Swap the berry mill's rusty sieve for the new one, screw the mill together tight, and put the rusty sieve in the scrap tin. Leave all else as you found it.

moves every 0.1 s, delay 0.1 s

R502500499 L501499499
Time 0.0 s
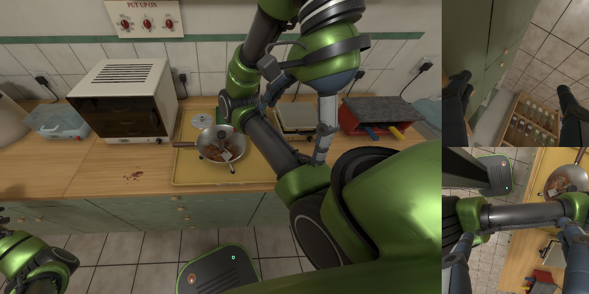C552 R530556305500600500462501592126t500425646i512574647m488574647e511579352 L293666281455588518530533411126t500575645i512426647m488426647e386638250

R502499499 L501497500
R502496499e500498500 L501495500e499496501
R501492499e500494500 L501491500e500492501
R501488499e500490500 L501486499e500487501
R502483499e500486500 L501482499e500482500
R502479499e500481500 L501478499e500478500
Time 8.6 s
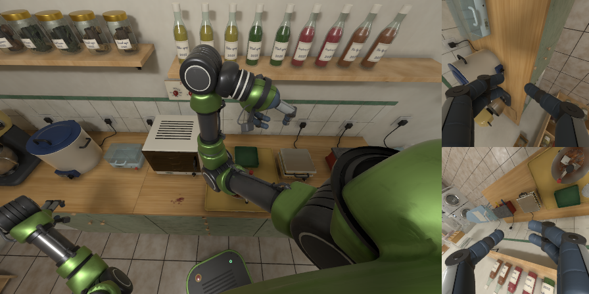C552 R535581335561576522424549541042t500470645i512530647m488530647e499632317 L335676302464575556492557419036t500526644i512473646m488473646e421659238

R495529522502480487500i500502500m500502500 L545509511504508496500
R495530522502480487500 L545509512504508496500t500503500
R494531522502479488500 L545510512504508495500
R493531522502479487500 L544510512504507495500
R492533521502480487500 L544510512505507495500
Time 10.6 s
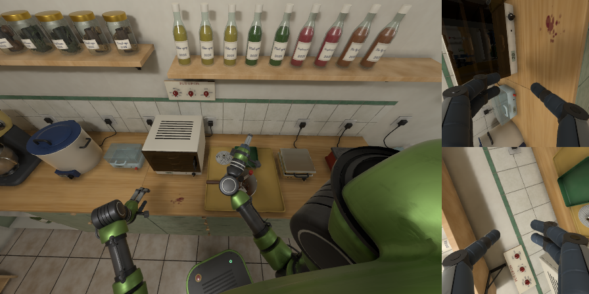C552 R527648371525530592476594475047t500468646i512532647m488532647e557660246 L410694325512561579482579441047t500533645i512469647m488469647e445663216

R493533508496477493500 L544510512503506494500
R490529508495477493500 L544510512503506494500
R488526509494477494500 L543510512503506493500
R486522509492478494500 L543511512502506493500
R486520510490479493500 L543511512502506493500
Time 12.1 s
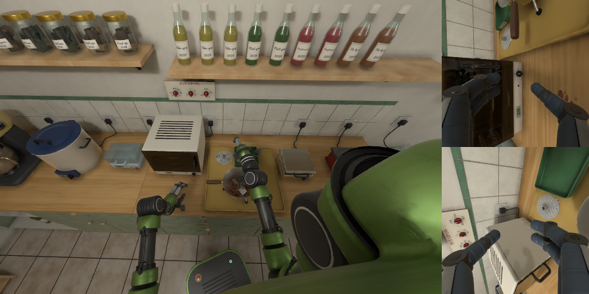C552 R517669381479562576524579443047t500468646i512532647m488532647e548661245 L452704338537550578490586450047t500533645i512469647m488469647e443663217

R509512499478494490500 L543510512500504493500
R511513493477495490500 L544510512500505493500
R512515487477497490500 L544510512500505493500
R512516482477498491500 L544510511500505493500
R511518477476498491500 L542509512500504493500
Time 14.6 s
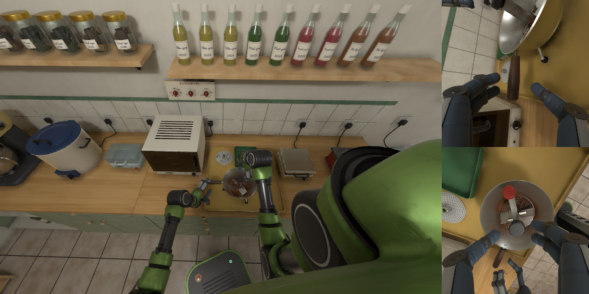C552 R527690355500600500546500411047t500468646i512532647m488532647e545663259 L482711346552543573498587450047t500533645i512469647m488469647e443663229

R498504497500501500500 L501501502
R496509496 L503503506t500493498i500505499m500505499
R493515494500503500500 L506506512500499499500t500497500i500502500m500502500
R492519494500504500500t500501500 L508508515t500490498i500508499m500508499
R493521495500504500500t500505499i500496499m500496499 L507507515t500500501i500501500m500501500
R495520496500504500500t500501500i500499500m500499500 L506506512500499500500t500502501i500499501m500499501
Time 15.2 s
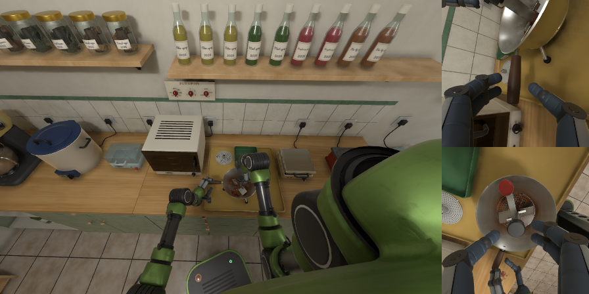C552 R525695354500600500543500410047t500468646i512532647m488532647e546663256 L484713351552543574499587450036t500526644i512473646m488473646e444662234

R497516497500503500500t500507498i500495499m500495499 L504503507
R499511498500503500500t500499500i500500501m500500501 Li500498500m500498500
R500506498 Li500499500m500499500
hold
Rt500498501i500501500m500501500
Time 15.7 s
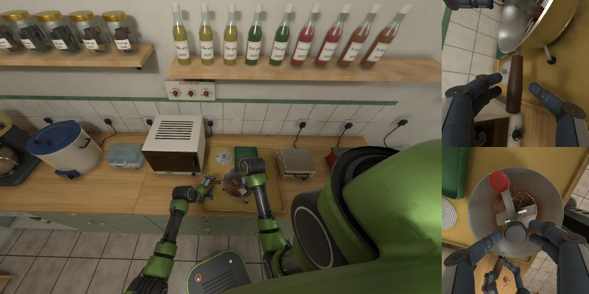C552 R524701353500600500539500408042t500470645i512530647m488530647e546663254 L486715353551543574500587450041t500530646i512471647m488471647e444662236

R500500499
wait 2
R499499500t500509500i500491500m500491500 L499500500t500491500i500509500m500509500
Rt500512500i500488500m500488500 L499500501500501501500t500496499i500503499m500503499
R499499500501499500500t500509500i500491500m500491500 Lt500485495i500512497m500512497
Rt500510497i500492498m500492498 Lt500495500i500505500m500505500
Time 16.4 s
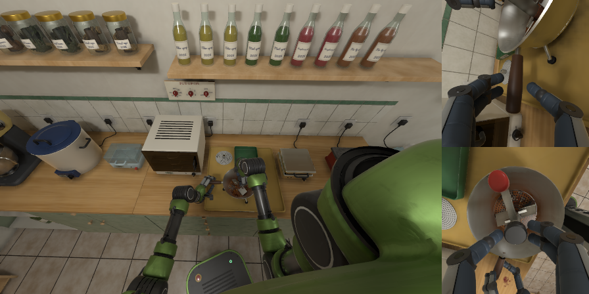C552 R524701353500600500539500408029t500476646i512523647m488522647e546663254 L485715354552543574499587450032t500525645i512476646m488476646e445662237

Rt500520491i500485494m500486494
Rt500531484i500475489m500477490 Lt500505502i500502501m500502501
Rt500530484 Lt500498500
Rt500523489i500480492m500483494 Lt500483494i500513496m500513496
Rt500521491i500481493m500485495 Lt500470486i500522491m500522491
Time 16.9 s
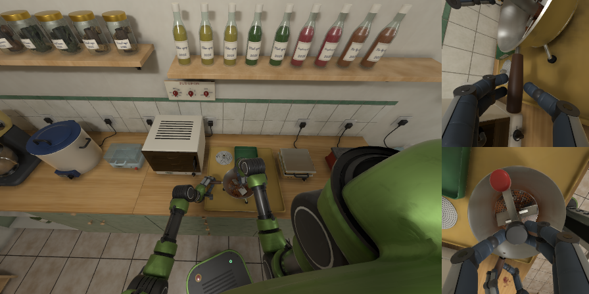C552 R524701353500600500539500408023t500480644i512522646m488519646e546663254 L485715354552544574498587450022t500521645i512481646m488482646e445662237

Rm500485494 Lt500470483i500524489m500523489
Lt500475487i500521491m500518492
Lt500477489m500517493
Lt500478490i500520492m500516494
Lt500479490
Lt500479491i500519493m500515494
Lt500480491i500518493
R500498498 Lm500514494
Lt500481492i500517494m500513495
Lt500482492
hold
L499499498t500482493i500516494m500512495
hold
Lt500483493
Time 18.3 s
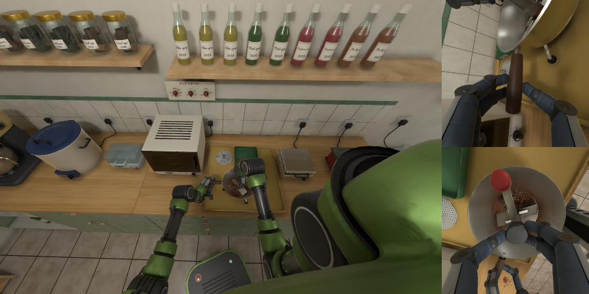C552 R524701353500600500539500408024t500480644i512522646m488520646e546663254 L485715354552544574499587450016t500517644i512483646m488485646e445662237

R500498499500495500500
R500498499500486500500 Li500515495m500511496
R500498499500472500500t500524489i500478491m500482493 Lt500484494
R500498498500457500500t500527487i500475489m500480492
R500498499501444500500t500530484i500472487m500479491
R500498500501436500500i500471487m500482492 Lt500485494i500514495
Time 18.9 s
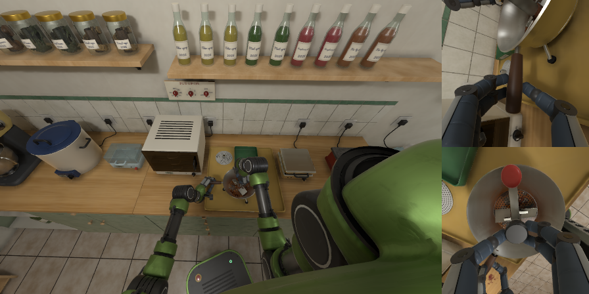C552 R524701353500600499568499427022t500480644i512523646m488516645e545663257 L486715354552543574499587450016t500517644i512483646m488485646e445662237

R500498500501432501500 Lm500510496
R500497500500430501500t500529485 Lt500486494m500509496
R500497500500442501500 Li500513495
R499497501500464501500 Lt500486495m500509497
hold
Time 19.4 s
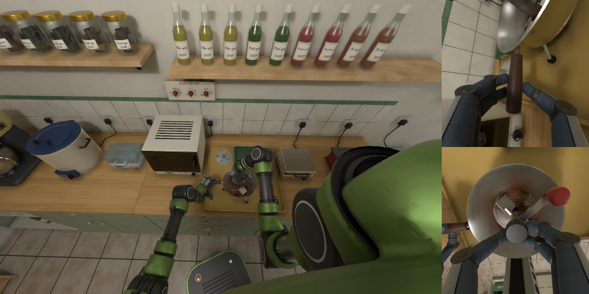C552 R524701352501600500600499509021t500481644i512523646m488516645e544663270 L485715354552544574499586450016t500517644i512483646m488485646e444662237

R499498499500494501500 Lt500485494i500514495m500510496
R499498499
hold
hold
R499497499500494500500t500522490i500477491m500486495 Lt500486495i500513495m500509497
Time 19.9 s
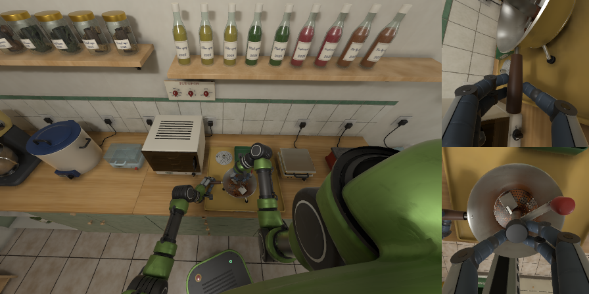C552 R524701353500600500598500518021t500481644i512523646m488516645e544663271 L485715354552544574499586450016t500517645i512483646m488485646e444662237

R499497499500492500500t500508498i500492498m500495499
R499497500500512500500t500499500i500501500m500501500
R499498500500539500500t500498500i500502500m500502500
R500498500500559501500t500497500i500503500m500502500
R500498499500567501500t500497500i500503500m500502500
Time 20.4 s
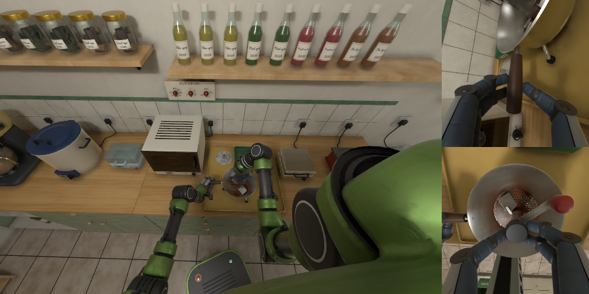C552 R524701353501600500600499497027t500478644i512525647m488519646e544663266 L485715353552544574499586450016t500517645i512483646m488485646e445662236

R500499500501570501500m500502499
R500499500501569501500t500498501i500496500m500500501 L500499499
R500499500501560501500t500498501m500500501
R500499500501546501500i500495500 Lt500487495i500512496m500508497
R499499500501523500500i500499500m500501500
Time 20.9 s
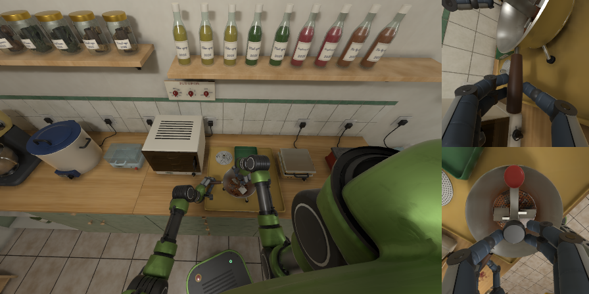C552 R524701354500600499554499416032t500473645i512523647m488521646e546663255 L485715354552544574499586450016t500517645i512483646m488485646e445662237

R499499499501499500500t500514496i500491497m500491497
R500499499501472499500t500527489i500481493m500480492
R500499498500450499500t500535482i500474489m500474488
R500499498500436500500t500531485i500476490m500479491
R500498499501430501500t500528487m500480492
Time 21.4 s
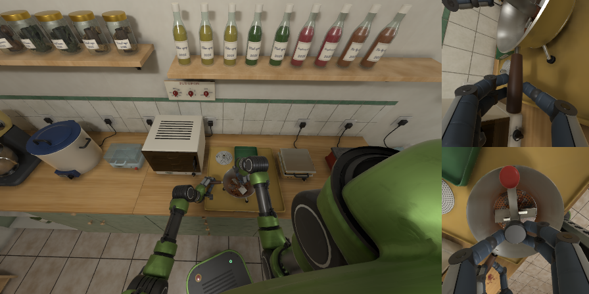C552 R524701354501600499572499430022t500479644i512520646m488516645e545663259 L485715354552544574499586450016t500517645i512483646m488485646e445662237

R500498499501428501500t500527488i500477491m500481493
R499498500501431501500t500520492i500482494m500486495
R499498500500445501500t500507498i500494499m500495499
R498498500500466502500t500499500i500501500m500500499
R498498499500502501500t500498500i500502500m500501500
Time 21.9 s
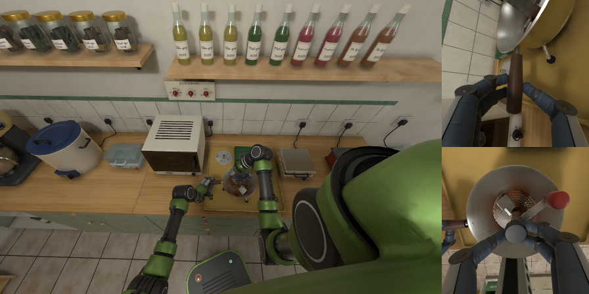C552 R524701353501600501599499516024t500478644i512522646m488517646e544663272 L485715354552544574499586450016t500518645i512483646m488485646e444662237

R499499499500535501500t500497500i500502500m500502500
R499499499500558501500m500501500
R500499498500567501500t500498500m500500499
R500498498500570501500t500500499
R500498499501568501500t500501501i500497500m500500501
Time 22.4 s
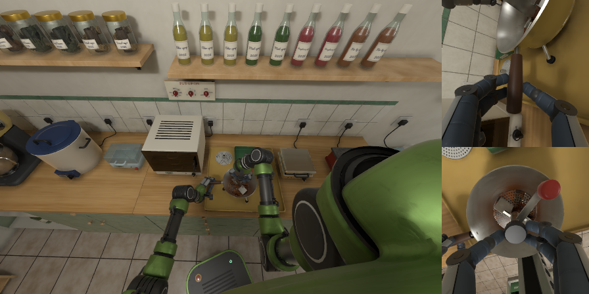C552 R524701353501600499591499458030t500475644i512524646m488520645e545663261 L485715354552544574499586450016t500518645i512483646m488485646e445662237

R499499500501559501500t500504500i500495499m500498500
R499499500502546501500t500518495i500485496m500488497
R499499500502524501500t500530487i500477491m500478491
R500499499501500500500
R500499498500472500500t500525488m500482492
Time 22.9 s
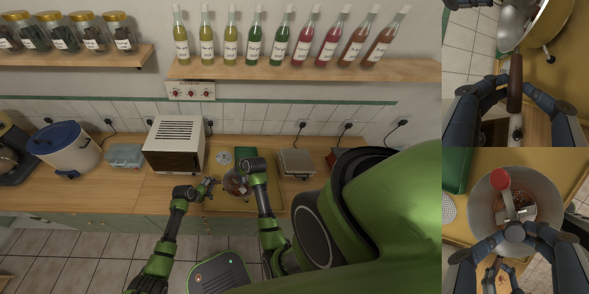C552 R524701354499600500543500410023t500478644i512520646m488517645e546663255 L485715354552544574499586450016t500518645i512483646m488485646e445662237

R500498498500450499500t500521491i500483493m500485494
R500498498500436500500i500482493
R500498498501430500500t500524489i500480492m500482493
R499498499501428501500t500526488i500479491m500481492
R499498499501431501500t500520492i500484494m500486495
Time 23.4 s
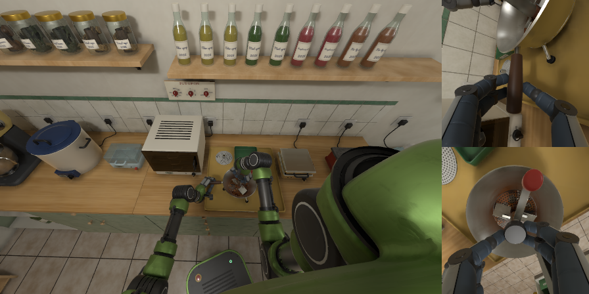C552 R524701353501600500594499465023t500478644i512520646m488517645e544663265 L485715354552544574499586450016t500518645i512483646m488485646e445662237

R499498499500446501500t500507498i500494498m500495498
R498498499499467501500t500499500i500501500m500501500
R498498499499503501500t500497500i500502500m500502500
R499499499500536501500t500496500i500502500m500502500
R500499499500559501500
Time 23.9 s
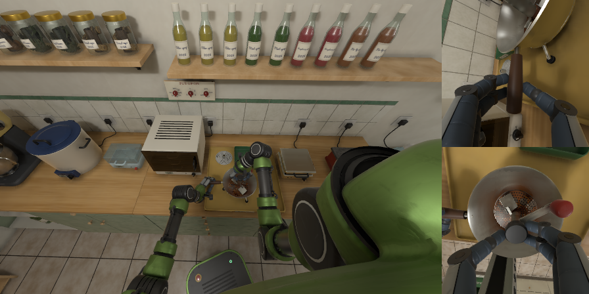C552 R524701353500600500599500514028t500476644i512523646m488520645e544663270 L485715353552544574499586450016t500518645i512483646m488485646e444662236

R500499498500568501500
R500498498500571501500t500501500
R499498499501569501500t500501502i500497501m500499501
R499499500501560501500t500502502
R499499500502546500500t500497501i500500501m500502501
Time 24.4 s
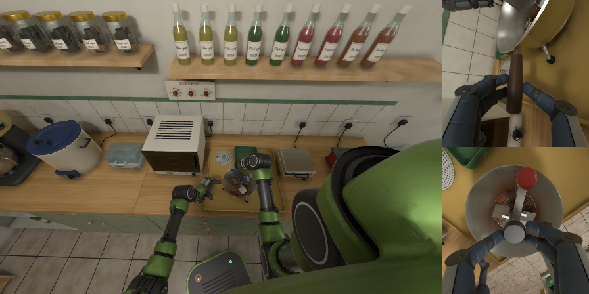C552 R524701354500600499567499426031t500474645i512523646m488521646e545663257 L485715354552544574499586450016t500518645i512483646m488485646e445662237

R499499500502523500500t500506498i500496498m500496499
R499499499501500500500t500522492i500483494m500483495
R500499498500472500500t500533484i500474489m500474489
R500499498500450500500t500532484i500473489m500475489
R500498498500436500500t500530486i500475490m500479491
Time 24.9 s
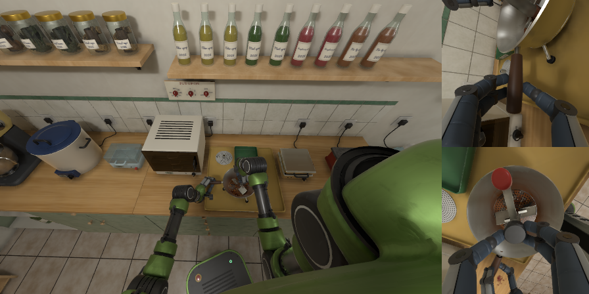C552 R524701354500600499559499419023t500478644i512520646m488516645e545663257 L485715354552544574499586450016t500517645i512483646m488485646e445662237

R500498499501431500500t500527488i500476491m500481492
R499498499501429501500t500525489i500477491m500482493
R499498500501432501500t500524490i500478492m500483494
R499498500500451502500t500523491m500484494
R499498500500473502500t500522491i500479492
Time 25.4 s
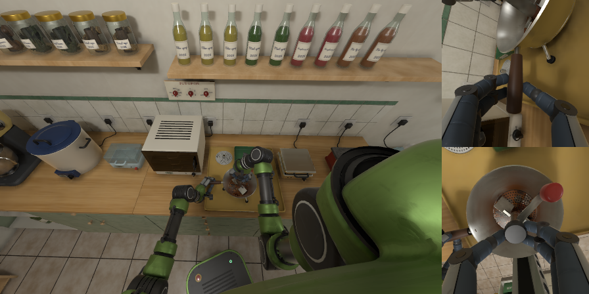C552 R524701353501600500600499503023t500479644i512521646m488516646e544663270 L485715354552544574499586450016t500518645i512483646m488485646e444662237

R498498499t500520492i500480493m500484494
Rt500519493m500485494
Ri500481493
Rt500518493m500486494
R499498499500496500500t500509497i500490497m500493498
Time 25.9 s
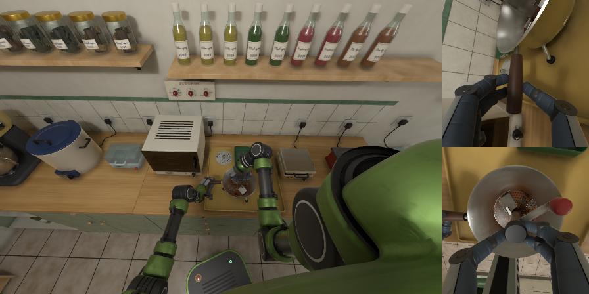C552 R524701353500600500598500518023t500478644i512521646m488517646e544663272 L485715354552544574499586450016t500518645i512483646m488485646e444662236

R499498499500490500500t500500499i500499500m500499500
R499498499500501500500t500499500i500501500m500501500
R499499499500526500500t500498500i500502500m500502500
R499499499500551501500t500497500i500503500m500503500
R500499499500565501500
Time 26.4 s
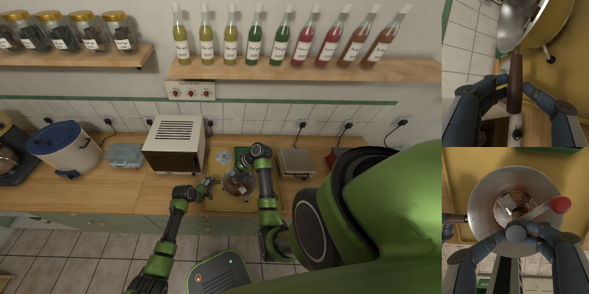C552 R524701354501600500600499497029t500476644i512524647m488520646e544663268 L485715353552544574499586450016t500518645i512483646m488485646e445662236

R500499498500569501500t500498500
R500499498500570501500t500501500i500502500m500502500
R499499499501564501500t500502501i500495500m500499500
R499498500502554500500t500497501i500498500m500501500
R499498500502535500500t500506499i500493498m500493498
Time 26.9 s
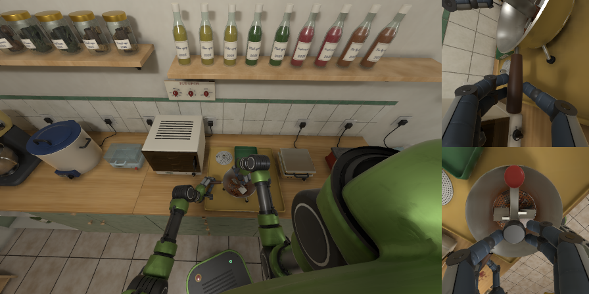C552 R524701354500600499555499416031t500474645i512523647m488521646e546663256 L485715354552544574499586450016t500518645i512483646m488485646e445662237

R500499499501512500500t500518493i500486495m500485495
R500500499500485500500t500531486i500476490m500475490
R500500498500460500500t500531485i500475490m500476490
R500499498500442500500t500531485
R500498498501433500500
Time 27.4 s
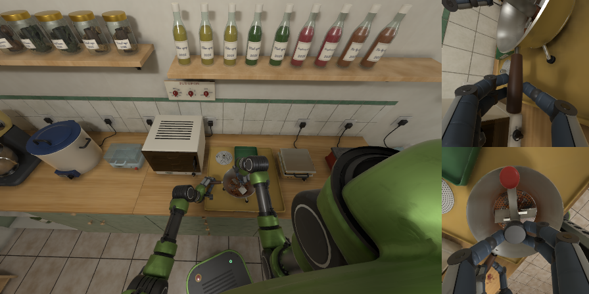C552 R524701354501600499572499431023t500478643i512519645m488516645e545663258 L485715354552544574499586450016t500518645i512483646m488485646e445662237

R499498499501430501500
R499498499501429501500
R499498499500438501500t500516494i500487496m500488496
R499498499500454501500t500499500i500499500m500499500
R498498499500485501500t500498500i500501500m500501500
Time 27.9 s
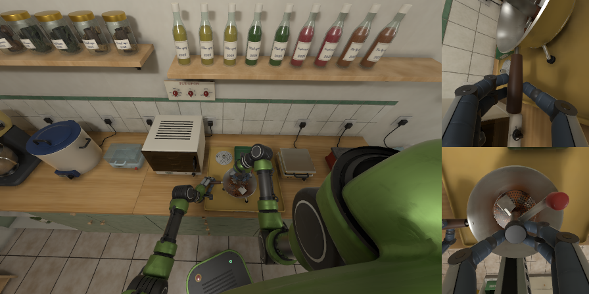C552 R524701353500600500598500517024t500478643i512521646m488518646e544663272 L485715354552544574499586450016t500518645i512483646m488485646e444662237

R499499499500521501500t500497500i500502499m500502499 Li500513495m500507497
R499499499500550500500t500498500i500501499m500501499
R500499499500565500500t500498500
R499499499500570501500
R500499499501571501500t500501500m500499500
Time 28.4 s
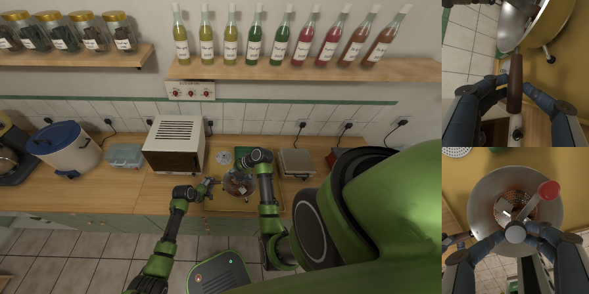C552 R524701353501600499591499459030t500474644i512523645m488520645e545663262 L485715354552544574499586450016t500518645i512483646m488485646e445662237

R500499500501566501500t500501502i500498502m500500502
R500498500502556500500t500498502
R499498500502536500500t500497501i500497501
R499499500502512500500t500506499i500495499m500495499
R499500499501485500500t500521493i500485495m500484495
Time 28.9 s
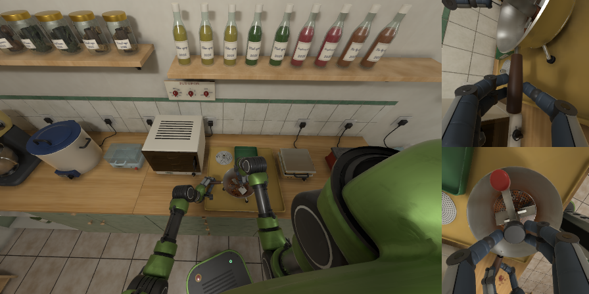C552 R524700354500600500543500410030t500473645i512521647m488520647e546663255 L485715354552544574499586450016t500518645i512483646m488485646e445662237

R500500499500459500500t500533485i500476490m500475489
R500499499500442500500t500531485i500475489m500476489
R500498499501433500500t500527487i500477490m500480491
R500498499501430501500t500524490i500479491m500482493
R499498499501428501500t500522492i500480493m500484494
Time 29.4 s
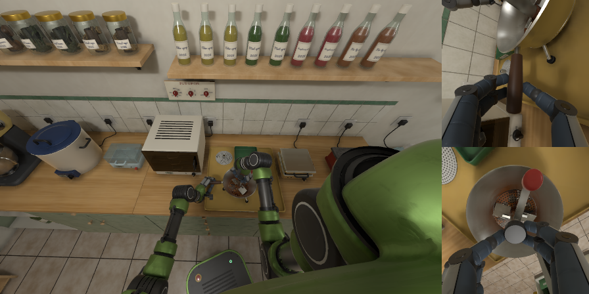C552 R524701353501600500594499465023t500478644i512520646m488516645e544663263 L485715354552544574499586450016t500518645i512483646m488485646e445662237

R499498499500437501500t500511497i500489497m500492498
R499498499500453501500t500500499i500499500m500499500
R499498499500484501500t500498500i500501500m500501500 Lt500486494i500514494m500508497
R499498499500521501500t500497500i500502500m500502500
R499499499500549501500t500497500i500503499m500502499
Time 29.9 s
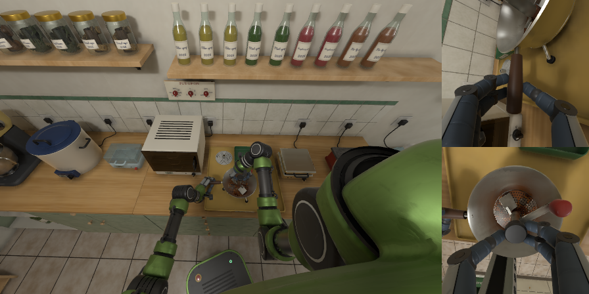C552 R524701353500600500599500514028t500476644i512523647m488519646e544663271 L485715353552544574499586450016t500517644i512483646m488485645e444662236

R499499499500564501500 Lt500484494i500515494m500509497
R499499499500569501500m500501499 Lt500483493i500517493m500511496
R500498499500570501500t500501500i500501500 Lt500482493
R500498499501565501500t500502502i500496501m500500501
R499498500502554500500i500496501
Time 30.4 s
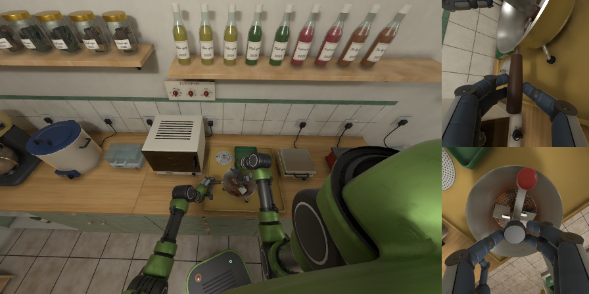C552 R524700354500600499567499426032t500474644i512525646m488521646e545663257 L485715354552544574499586450016t500517644i512483646m488486645e445662237

R499499500502535500500t500497501
R499499499501512500500t500503499i500499499m500498499
R500500498500485500500t500515495i500490497m500489497
R500500498500460500500t500525490i500482493m500482493 Lt500483494i500516494m500510497
R500499498500442500500t500532484i500475490m500476490
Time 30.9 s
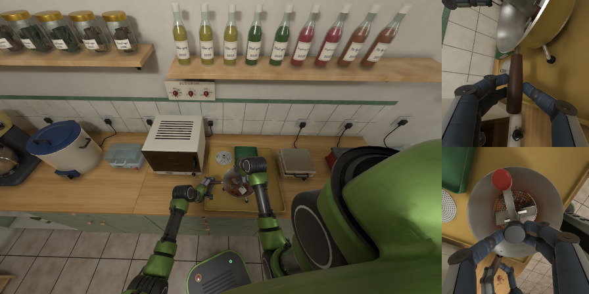C552 R524701354500600499559500419024t500477645i512520646m488517645e545663256 L485715354552544574499586450016t500517645i512483646m488486645e445662237

R499499498501433500500t500529486i500478491m500479491
R499498498501429500500t500527488i500479492m500480492 Lt500485494i500515494m500509496
R499498498501429501500t500525489i500480492m500481492 Lt500486495i500514495m500508497
R499498499500441501500t500524490m500481493 Lt500487495i500513495m500507497
R499498499500464501500m500482493 Lt500488496m500506498
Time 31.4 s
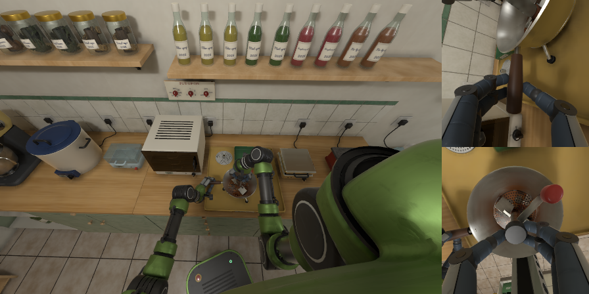C552 R524701353501600500600499504023t500478644i512520646m488517645e544663269 L485715354552544574498586450016t500517645i512483646m488485646e444662236

R499498499500484501500t500523491i500481493 Li500512496
Lt500489496
Rt500522491m500482493
Lm500506498
R499498499500499500500t500516494i500486495m500487495
R499498499500494500500t500506499i500495499m500495499 Lt500489496i500511496m500505498
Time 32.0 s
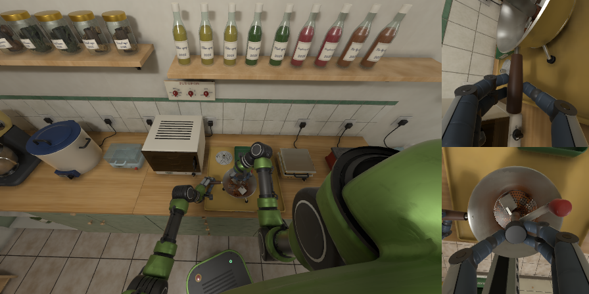C552 R524701353500600500598500518023t500478644i512520646m488517645e544663272 L485715354552544574498586450017t500518645i512483646m488485646e444662236

R499498499500493500500t500499500i500501500m500501500
R499499500500514500500t500498500i500502500m500502500
R499499500500540500500t500497500i500503500m500503500
R500499499500560500500t500497500
R500499499500568501500
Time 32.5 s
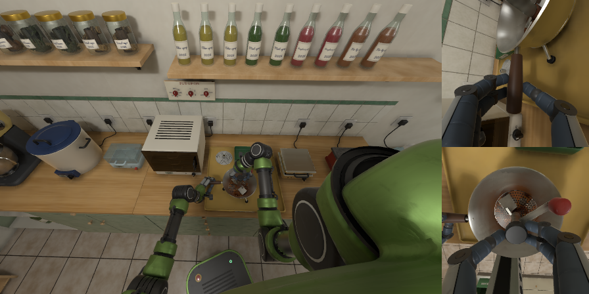C552 R524700353501600500600499497030t500475644i512523646m488522646e544663267 L485715353552544574499586450017t500518645i512483646m488485646e445662236

R500499499501570501500t500500499
R500499499501569501500t500502501i500496500m500498500
R500499500502560500500
R499498500502546500500t500498501i500500501m500501500
R499498500502523500500t500506498i500495499m500495499
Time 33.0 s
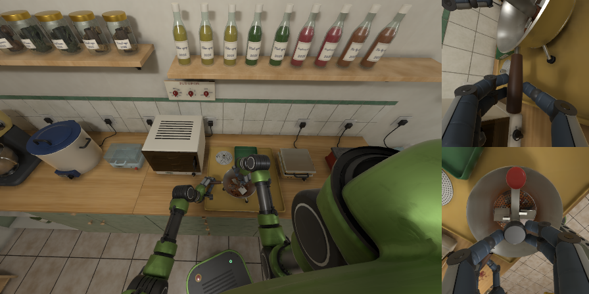C552 R524701354500600499554499416029t500475645i512522646m488520646e546663256 L485715354552544574499586450017t500518645i512483646m488485646e445662237

R499499499501500500500t500518493i500486495m500486495
R500500498500472500500t500524490i500481493m500481493
R500499498500450500500i500482492
R500498499500436500500t500523490i500480492m500482493
R499498499501431501500t500526489i500478492m500480493
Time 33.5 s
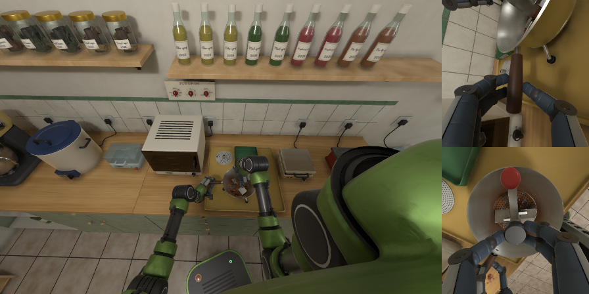C552 R524701353501600499572499431024t500478644i512520646m488517645e545663259 L485715354552544574499586450017t500518645i512483646m488485646e445662237

R499498499501429501500t500528486i500476490m500478491
R499498499501431501500t500522491i500481493m500483494
R499498499500445501500t500507498i500493498m500494498
R499498499500467501500t500499500i500501500m500501500
R499498499500504501500t500497500i500502500m500502500
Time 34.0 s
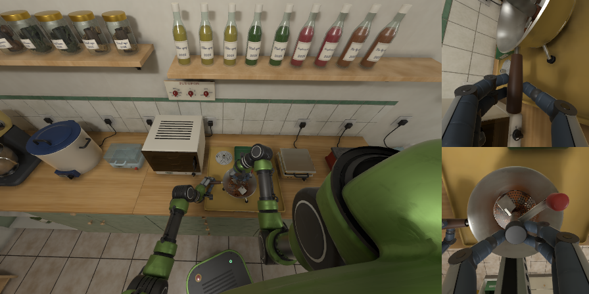C552 R524701353500600500598500517025t500478644i512521646m488519646e544663272 L485715354552544574498586450017t500518645i512483646m488485646e444662237

R499499499500537500500t500496500i500502500m500502500
R499499499499559500500
R500499498500567501500m500500499
R500499499500570501500t500501500
R500499499501569501500t500501502i500497501m500499501
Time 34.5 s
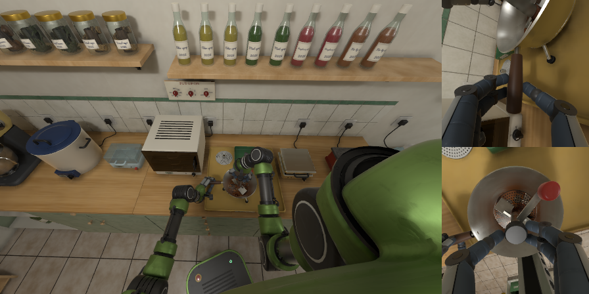C552 R524700353500600499591499458031t500474644i512524646m488521646e545663261 L485715354552544574499586450017t500518645i512483646m488485646e445662237

R499499500501560501500t500502501i500496500
R499498500502546500500t500498501i500500501m500502501
R499498500502523500500t500507498i500494498m500495498
R500499499501500500500t500519493i500485495m500486495
R500500498500472500500t500531485i500475489m500476490
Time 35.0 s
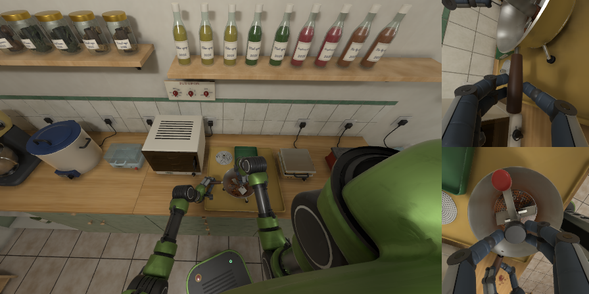C552 R524700354500600500543500410027t500476644i512521647m488520646e546663255 L485715354552544574499586450017t500518645i512483646m488485646e445662237

R500499498500450500500t500524490i500479492m500481493
R500499498500436500500t500521492i500482494m500484495
R499498498501431500500t500522491i500480493m500483494
R499498499501429501500t500524490i500479492m500482493
R499498499501431501500t500519493i500483494m500485495
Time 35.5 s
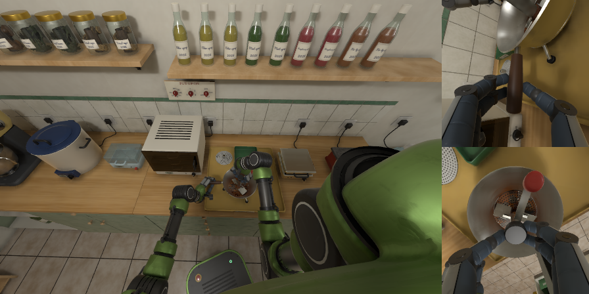C552 R524701353501600500594499465023t500478644i512520646m488518645e544663265 L485715354552544574498586450017t500518645i512483646m488485646e445662237

R499498499500446501500t500506498i500494498m500495498 Lm500506498
R499498499500467501500t500499500i500501500m500501500
R499499499500504501500t500498500i500502500m500502500
R499499500500537500500t500496500i500502500m500502500
R500499499500559500500i500502500
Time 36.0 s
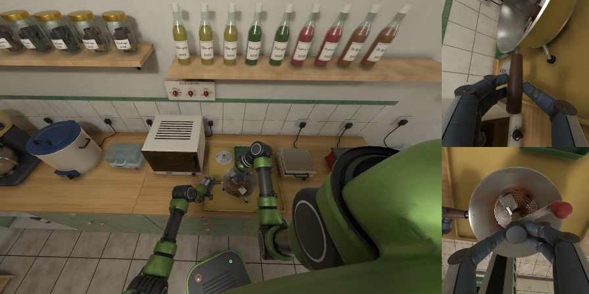C552 R524700353500600500599500514028t500477644i512523646m488521646e544663270 L485715353552544574499586450017t500518645i512483646m488485646e445662236

R500499498500568501500m500501500
R500499499501570501500t500501500
R500499499501569501500t500501502i500496500m500498501
R499498500501560500500t500502502
R499498500502547500500t500500501i500498500m500499500
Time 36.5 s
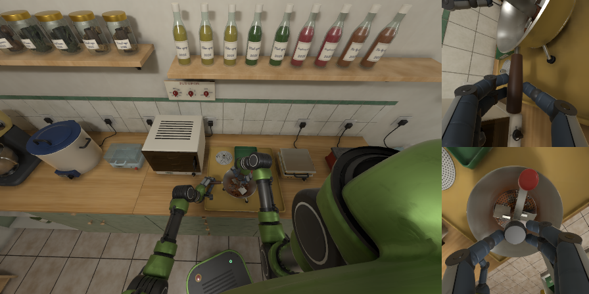C552 R524700354500600499567499426031t500475645i512523647m488522646e545663257 L485715354552544574498586450017t500518645i512483646m488485646e445662237

R499498500502524500500t500511496i500491497m500491497
R499499499501500500500t500521491i500483494m500484494
R500499499500471500500t500517493i500486495m500487495
R500499499500449500500t500518493i500483494m500486495
R500499499501436500500
